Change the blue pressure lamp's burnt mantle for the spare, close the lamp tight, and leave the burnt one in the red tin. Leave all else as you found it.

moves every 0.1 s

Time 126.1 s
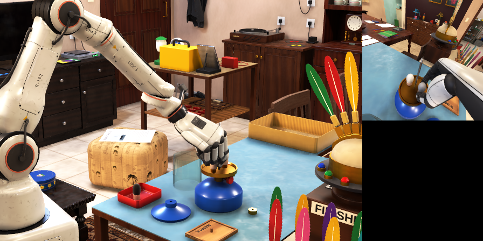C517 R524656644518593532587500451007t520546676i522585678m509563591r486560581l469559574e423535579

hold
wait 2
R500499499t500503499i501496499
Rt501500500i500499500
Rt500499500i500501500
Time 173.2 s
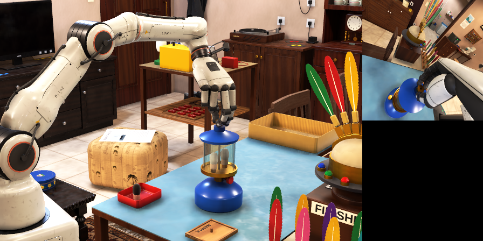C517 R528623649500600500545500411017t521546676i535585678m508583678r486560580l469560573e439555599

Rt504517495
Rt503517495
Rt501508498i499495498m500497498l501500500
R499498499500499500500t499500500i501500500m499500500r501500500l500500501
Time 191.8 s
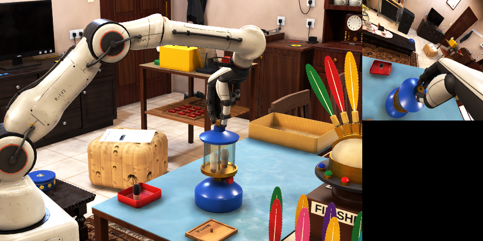C517 R528622649500600500464500593021t521543677i534586678m509585678r486558593l470556584e452552577

R499499499500506499500t501512497i499495499m500498498r500500498l500500499
R499499499500512499500t501519495i499491498m500495497r500500496l500500496
R499499499500523500500t501514496i499493498r500500496l501500496
R499499500500533500500t503516496i499492498m499494498r500500496l501501496
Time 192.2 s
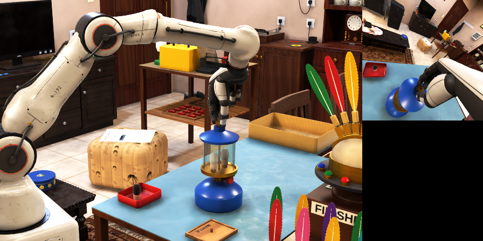C517 R528623649499600499484501599017t520546676i534585678m509585677r486557590l470556581e447546574

R499498499500536499500t503518495i498492497r500500496l501501497
R499498499500537498500t503520494i498491497m500493497r500501496l501501497
R499498500501534498500t504522493i498489496m500492496r500501496l500501497
R499498500500530498500r499501496l500501497
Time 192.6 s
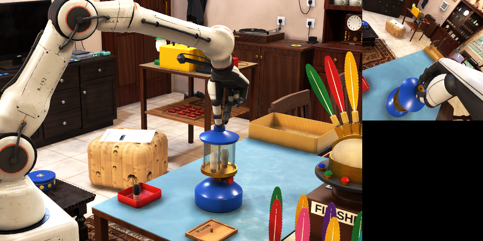C517 R528623649499600500538501593016t520547676i534585678m509584677r486558585l470558577e432536570

R499498499500527498500r499501496l500501497
R499498500500526498500l500501497
R499498500499524499500m500493497r500502497l500501498
R499498500499523499500
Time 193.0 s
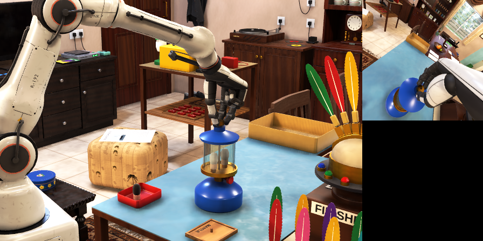C517 R528623649499600500571501571016t520547676i534585678m509584677r486559581l469559573e425532569

R499498500499522499500
R499498500499522499500
R499498500499523499500
R499498500499524499500
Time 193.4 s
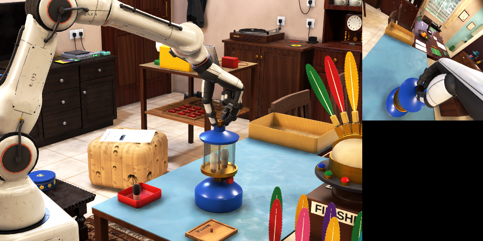C517 R528623649499600500591501542016t520547676i535585678m509584677r486560580l469559572e421531570

R499498500499527499500
R499498500499530499500
R499498500499534499500
R500498499498541499500
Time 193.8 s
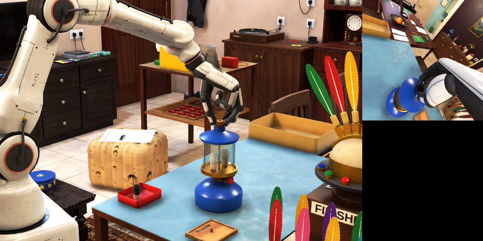C517 R528623649499600501600501498016t520547676i535585678m509584677r486560580l469559572e422533576

R500498499498544500500
R500498499498543500500
R499498499498542500500
R499498499499539500500
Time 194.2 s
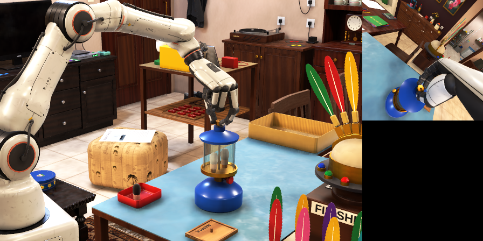C517 R528623649500600501582500443016t521547676i535585678m509584677r486560580l469559572e430543590

R500498499499535500500
R500498499499526501500
R499498499499516501500
R499498498500508501500
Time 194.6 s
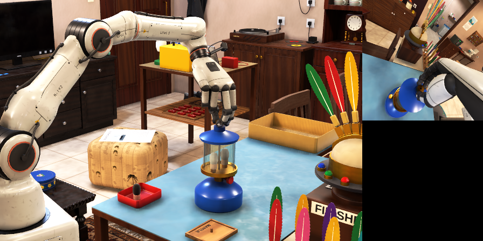C517 R528623649500600500547500412016t521547676i535585678m509584677r486560580l469559572e438554599

hold
Rt505521493i497488496r499501499
hold
Rt503517495i497490497m499494498
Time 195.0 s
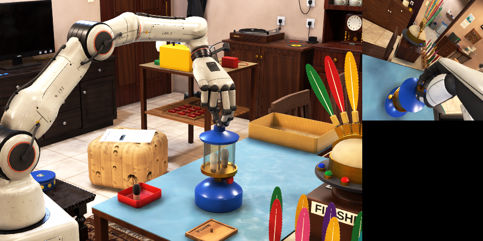C517 R528623649500600500545500411016t522547676i534585678m509584677r485561579l469559572e439555600

Rt500506498i499496499m500498499r501500500
R500498498499499500500t499500500i501500500m500501500
R500498498499495500500t499499500i501501500m500502500
R500499498500490500500t499499500i500502500m500502500
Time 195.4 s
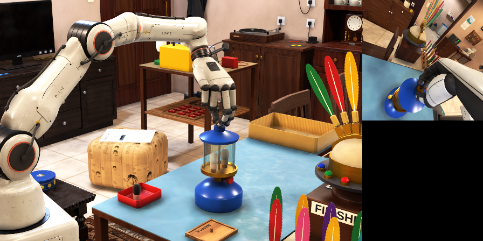C517 R528623649500600499548500412020t522545677i535587678m509585677r487560580l469559572e438554599

R500499498501480500500t499499500i500502500m500503500
R499499498501470500500t499496500i500506500m500505500r499499501l500499501
R499498498500463500500t499496499i499505499m500505500r499500505l500498505
R499498498501459500500t500496500i499503500r500498505l500498504
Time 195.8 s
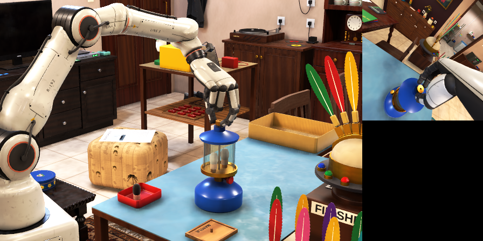C517 R528623649499600499575500434027t521542677i535591678m509590677r486560581l469559573e430543590

R500498499502458500500t500499500m500502501r500498509l501498507
R500499499502456499500r500498507l501500505
R499499499502457499500r500499506l500501504
R499498498502463499500l500500502
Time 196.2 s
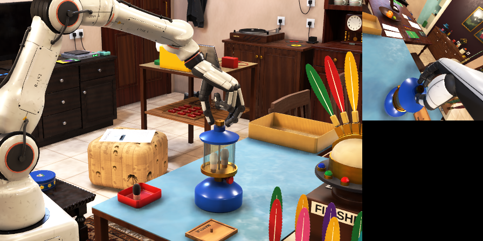C517 R528623649499600499600501501032t521540677i534593678m509593678r486557591l469557581e422534576

R500498498502468500500r500500503l500499502
R500499498502472500500
R500499498502475500500l501499501
R499498498501476500500l501499501
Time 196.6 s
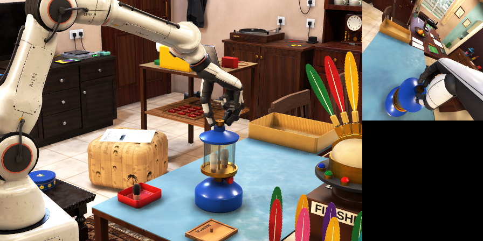C517 R528623649499600499590501544032t521540677i534593678m509593678r486557594l469556584e422532570

R500498499501477500500
R500498499502477500500
R500499499502478500500
R500499499502478500500
